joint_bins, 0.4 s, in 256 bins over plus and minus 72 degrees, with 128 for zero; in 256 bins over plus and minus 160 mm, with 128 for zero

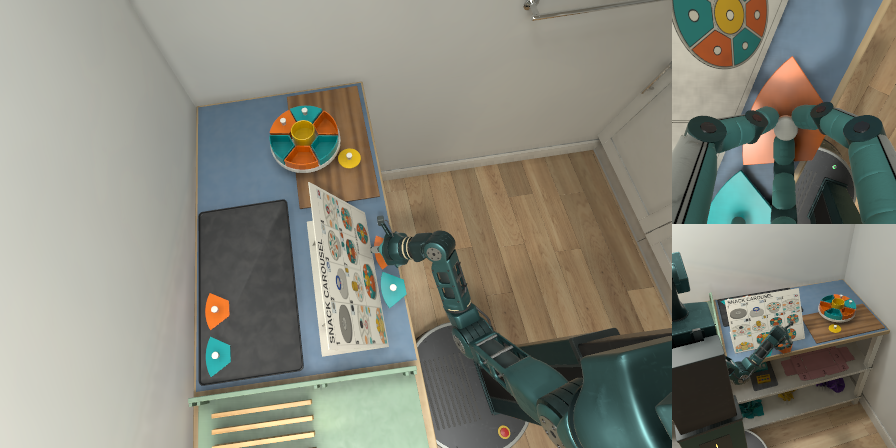R joints 77 25 105 40 -90 122, 269 -472 28, 14 -31 -94, -97 15 -19, 15, tips 0 -14 152, 14 8 152, -15 9 152. Torso joints 612. Base. Camera 425 -155 1117, -2 -37 -93, -97 21 -6

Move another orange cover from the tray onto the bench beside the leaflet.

128 128 130 128 126 130 40 128 120 130 136 132 130 120 132 130 128 128 128 128
